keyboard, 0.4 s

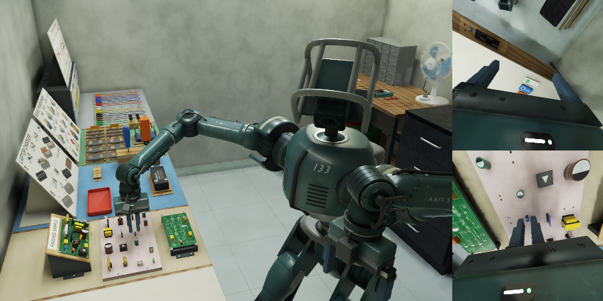R -311 832 1138, 0 100 0, -96 0 -29, 14. L 238 549 575, 0 100 0, 56 0 -83, 110. Base. Camera 865, 0 43 90, 100 0 0

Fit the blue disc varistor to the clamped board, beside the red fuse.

R> f14
